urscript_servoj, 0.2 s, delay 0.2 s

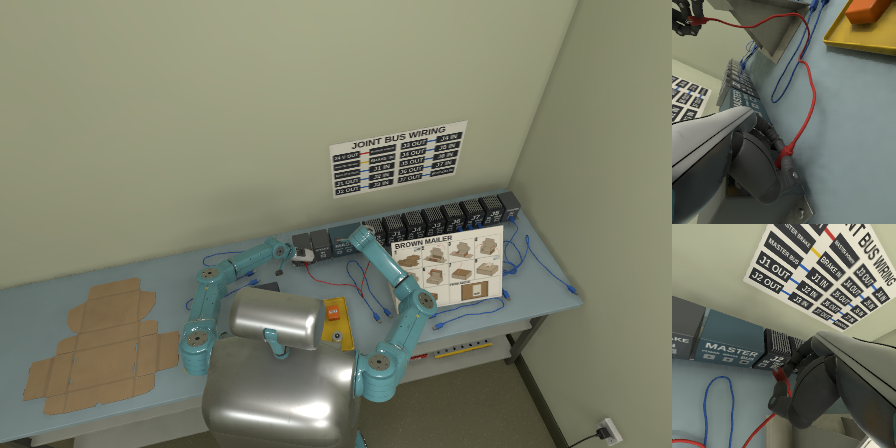R joints 71 24 -57 87 33 -89 59, 611 -145 198, 2 5 -100, 98 -20 1, 3, tips 18 34 106, 18 58 108, 6 45 63. L joints 74 23 -88 61 90 -37 -46, 612 99 31, 24 8 -97, -32 95 0, 1, tips 19 -35 106, 19 -57 108, 6 -45 63. Torso joints 352. Base. Camera -323 -247 1492, 62 14 -78, 15 -99 -5
servoj([1.2358, 0.4205, -0.9864, 1.5255, 0.5817, -1.5579, 1.0352]) # right
rq_move(248) # right
set_thumb([0.018, 0.034, 0.106]) # right
set_index([0.018, 0.058, 0.108]) # right
set_middle([0.006, 0.045, 0.063]) # right
servoj([1.2843, 0.4058, -1.5380, 1.0574, 1.5726, -0.6434, -0.7959]) # left
rq_move(252) # left
set_thumb([0.019, -0.035, 0.106]) # left
set_index([0.019, -0.057, 0.108]) # left
set_middle([0.006, -0.045, 0.063]) # left
set_torso([0.352])
set_base([0.000, 0.000, 0.0000])

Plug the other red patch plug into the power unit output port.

servoj([1.2372, 0.4162, -0.9880, 1.5177, 0.5807, -1.5555, 1.0336]) # right
rq_move(255) # right
set_thumb([0.018, 0.040, 0.104]) # right
set_index([0.019, 0.053, 0.106]) # right
servoj([1.2793, 0.3911, -1.5091, 0.9912, 1.6083, -0.6528, -0.8689]) # left
rq_move(255) # left
set_thumb([0.021, -0.057, 0.092]) # left
set_index([0.024, -0.036, 0.092]) # left
set_base([0.000, 0.000, 0.0003])
